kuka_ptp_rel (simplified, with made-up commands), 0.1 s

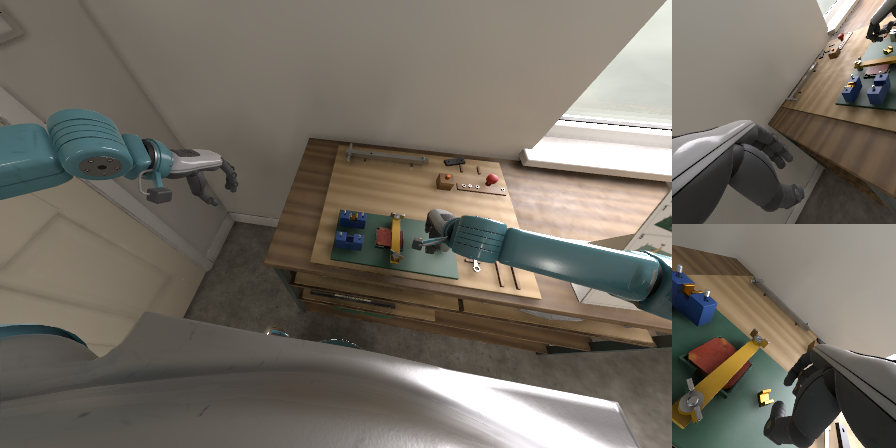R joints 65 48 -92 119 21 -73 86, 450 -179 65, 0 1 -100, 100 -3 0, 15, tips 17 26 107, 17 68 108, 6 44 74. L joints 100 88 -105 131 63 -48 33, 411 320 199, 0 0 -100, -94 34 0, 33, tips 15 -23 124, 23 -70 126, 7 -71 126. Torso joints 328. Base. Camera 129 12 589, 53 9 -85, 17 -99 0

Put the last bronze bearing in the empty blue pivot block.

R: PTP_REL {A1 0.10, A2 -1.24, A3 -0.35, A4 -0.06, A5 -0.26, A6 -3.41, A7 4.01}
R: GRIP(14.9)
L: GRIP(33.1)
